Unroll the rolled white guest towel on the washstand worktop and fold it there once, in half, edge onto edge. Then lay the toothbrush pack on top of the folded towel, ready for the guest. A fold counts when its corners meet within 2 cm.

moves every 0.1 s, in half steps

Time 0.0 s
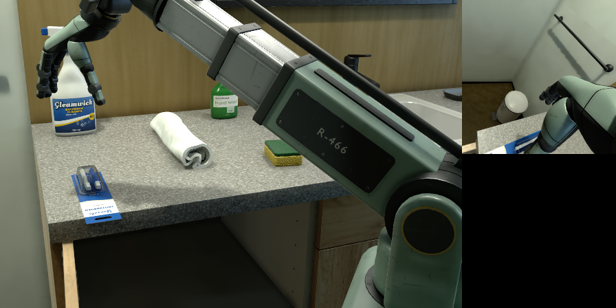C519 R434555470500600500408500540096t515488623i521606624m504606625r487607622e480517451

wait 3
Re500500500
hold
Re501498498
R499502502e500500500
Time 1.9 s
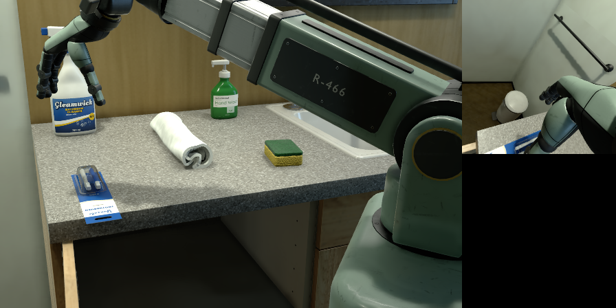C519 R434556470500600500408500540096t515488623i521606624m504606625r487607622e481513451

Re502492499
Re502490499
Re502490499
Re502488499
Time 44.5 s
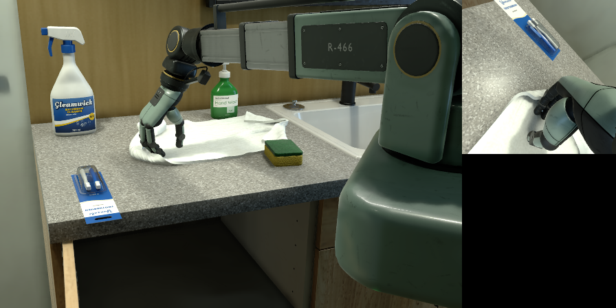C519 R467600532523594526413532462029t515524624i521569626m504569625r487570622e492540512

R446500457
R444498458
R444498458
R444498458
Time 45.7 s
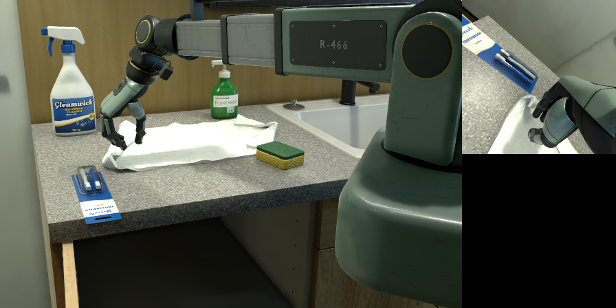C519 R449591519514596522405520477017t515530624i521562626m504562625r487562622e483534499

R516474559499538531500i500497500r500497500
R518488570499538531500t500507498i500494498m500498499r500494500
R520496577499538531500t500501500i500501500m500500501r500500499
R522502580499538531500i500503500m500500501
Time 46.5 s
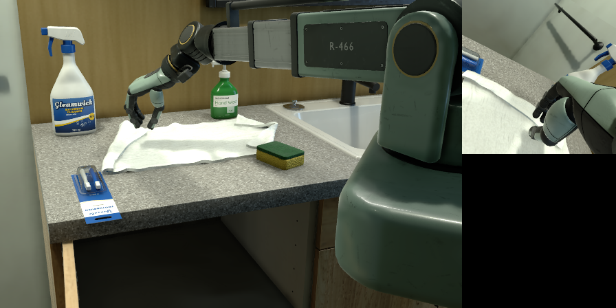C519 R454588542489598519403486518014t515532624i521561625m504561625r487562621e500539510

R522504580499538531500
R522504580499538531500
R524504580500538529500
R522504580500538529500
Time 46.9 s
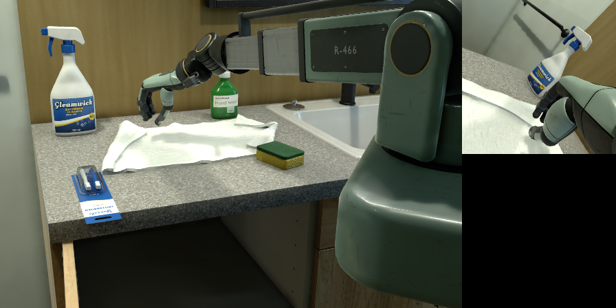C519 R457589555477595522413470538014t515532624i521561625m504562625r487562621e507545516

R520504577500536529500
R520504573500534527500
R516504557500528521500
R510502535
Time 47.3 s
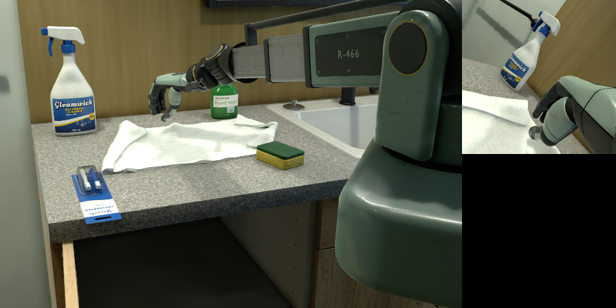C519 R460590568467591526427458554014t515532624i521561625m504562625r487562621e510550520

R502500513500508506500
hold
hold
hold
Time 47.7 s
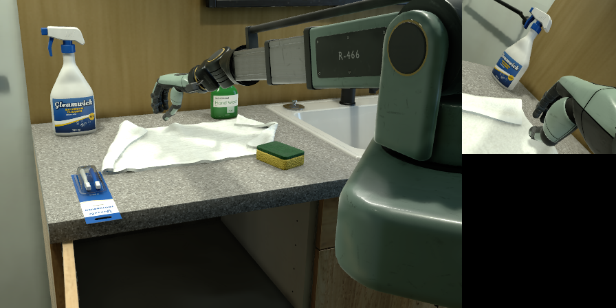C519 R461590569466590527430456557014t515532624i521561625m504562625r487562621e510551521

R524500505
R552500509
R591502517
R614504522
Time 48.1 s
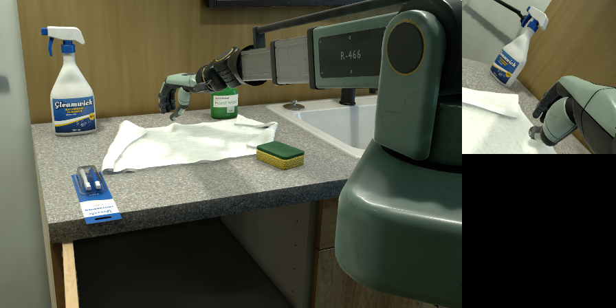C519 R467590571466590528430456556014t515532624i521561625m504562625r487562621e516551522

R632506525
R639506525
R641506526
R641506526
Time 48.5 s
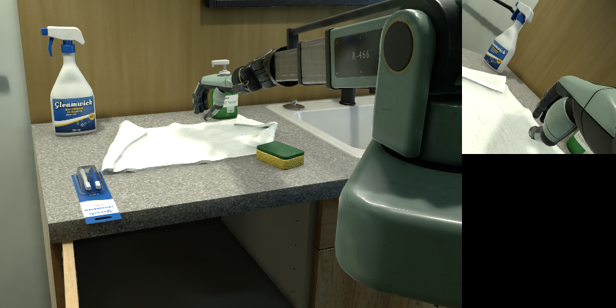C519 R489591575465590528430456556014t515532624i521561625m504562625r487562621e534552525

R641506526
R637510525
R618524523
R592538520
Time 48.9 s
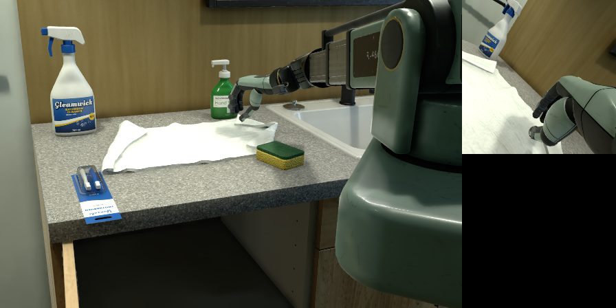C519 R511593579465590528430456556014t515532624i521561625m504562625r487562621e553553528

R562552515
R540556512
R533542516
R534522525
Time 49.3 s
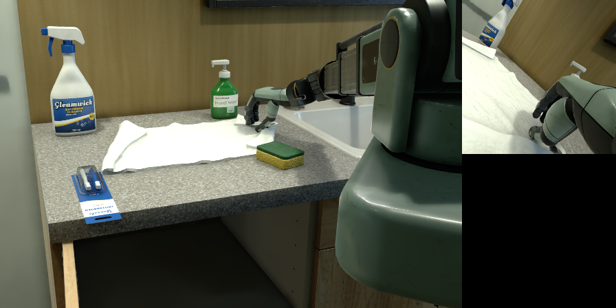C519 R519600581465590528430456556014t515532624i521561625m504562625r487562621e561560531

R539508531
R541504536t498496501
R541502536t497495502
R540502535t496493502
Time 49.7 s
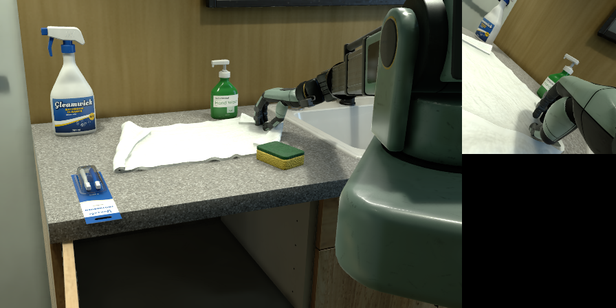C519 R527602586465590527430456556010t517537623i521561625m504562625r487562621e566561536

R528502525t498497501i500499500r500498501
Rt499502499i500496499m500498499r500495501
Rt498494501i500500501m500500501r500501500
Rt497492502i500501500
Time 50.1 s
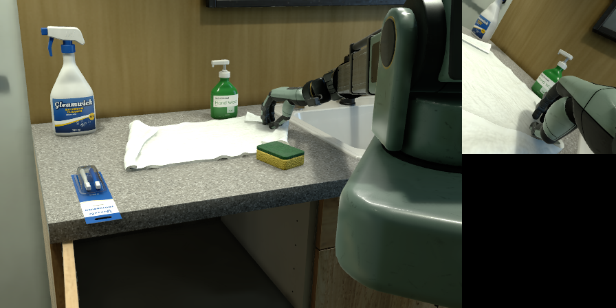C519 R530602589466590527430456556006t517539622i521559625m504561625r487559622e569562539

Rt497490503m500501501r500503500
Rt497490503i500501500
Rt497489502
R503502503t496489502
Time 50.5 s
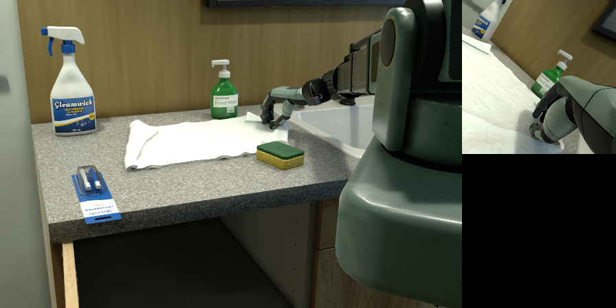C519 R530601589466590527430456556010t516536623i521562626m504562626r487562622e569561539

R512502508t496488503
R517494512501496498500t496488503
R510474507501490496500t496487503
R487454500500480492500t496487502
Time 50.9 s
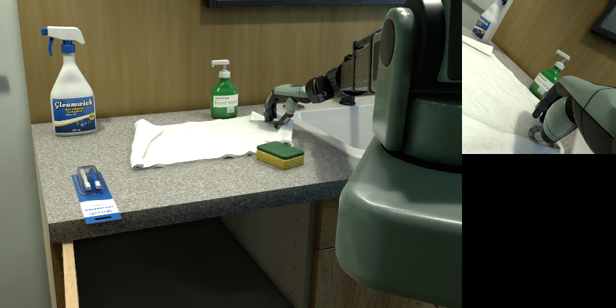C519 R533600590466590527429456555015t515532625i521562626m504562626r487562622e571560540

R455440489502468488500
R424442475502460486500t500501499
R395460466502456486500t502507499
R379482459502456486500t503508499
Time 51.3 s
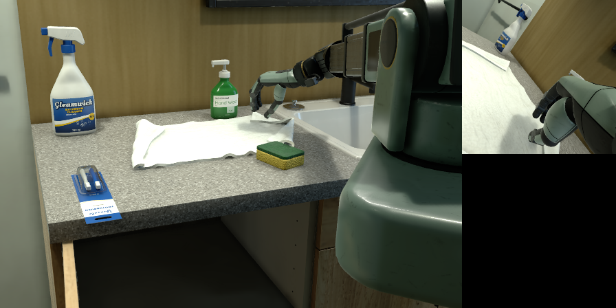C519 R521592587468592521415462537019t513528625i521562626m504562626r487562622e565551544

R367496456502456486500t502506499
R365502455500456485500
R363502454500456485500
R363502454500456485500
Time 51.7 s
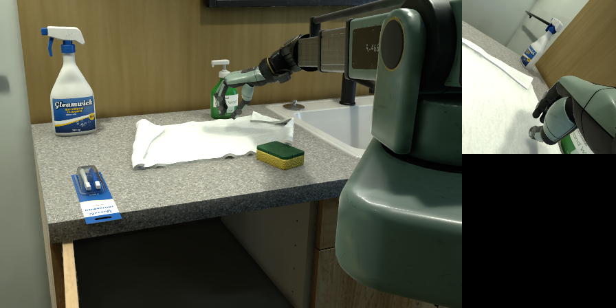C519 R500592579471595514406469515014t515532625i521562626m504562626r487562622e547548547

R363502454502456486500
R366502453502456486500
R367504456502454486500
R377512457502458488500
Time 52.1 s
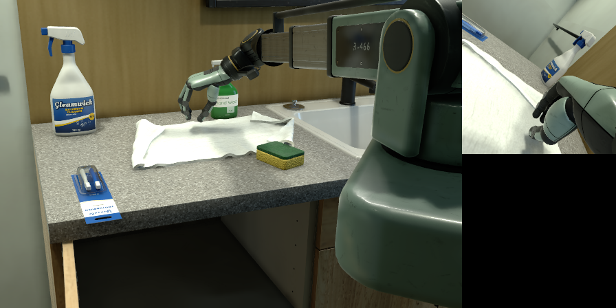C519 R478593571476597509403477491014t515532625i521562626m504562626r487562622e527546549

R398528465501468490500
R427542474500480494500
R453554484
R472550489t500498500i500502500m500502500r500502500
